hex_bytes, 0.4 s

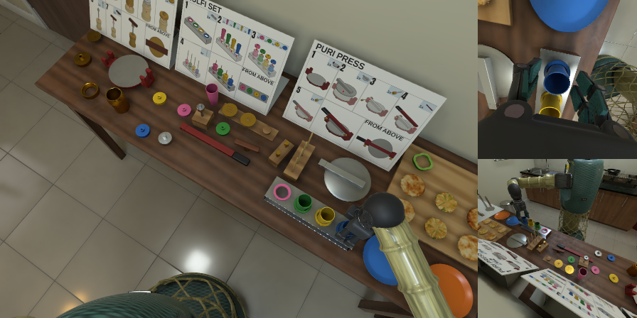R 319 945 163, 0 100 0, -62 0 -78, 65. Base. Camera 1043, -1 93 38, 100 1 0

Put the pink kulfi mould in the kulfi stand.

53C8425B57FA7FE7F36B9800800800
